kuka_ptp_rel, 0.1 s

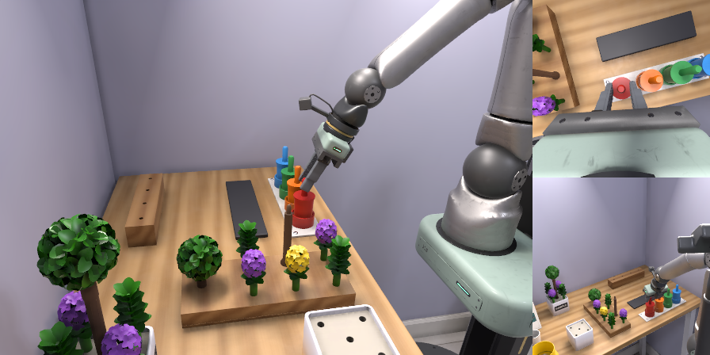R joints -19 -6 -27 138 -10 21 9, 429 -70 110, 45 -8 -89, -18 -98 0, 30. Torso joints 440. Base. Camera 648 626 462, -17 -89 -43, -98 18 1

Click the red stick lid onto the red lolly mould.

PTP_REL {A1 0.16, A2 -1.96, A3 0.86, A4 -1.89, A5 -0.71, A6 3.82, A7 0.66}
GRIP(69.6)
